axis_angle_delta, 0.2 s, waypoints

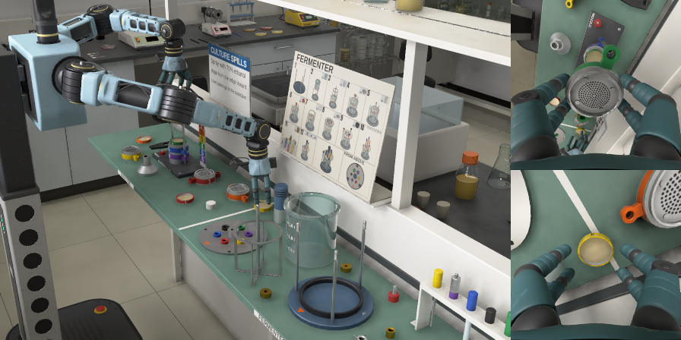R 561 -385 48, 7 -4 -100, 49 87 0, 60, tips 18 -38 131, 19 38 131, -19 38 131, -19 -38 131. L 484 76 277, 0 0 -100, 93 36 0, 59, tips 19 36 131, 19 -40 131, -19 -39 131, -19 36 131. Base. Camera -364 -1909 925, 46 79 -41, 86 -51 0

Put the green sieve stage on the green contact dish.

right position: 0.2 -0.2 -2.3; rotation: -0.64 -0.77 -0.03 0.1; gripper: 6.1; thumb: 0.0 0.0 0.0; index: 0.0 0.1 0.0; middle: 0.0 0.1 0.0; ring: 0.0 0.0 0.0
left position: 0.0 0.2 -1.6; rotation: 0.60 0.79 0.15 0.1; gripper: 4.4; thumb: 0.0 -1.3 -0.2; index: 0.0 2.1 -0.3; middle: 0.0 2.1 -0.3; ring: 0.0 -2.0 -0.4
base: 0.0 0.0 0.0
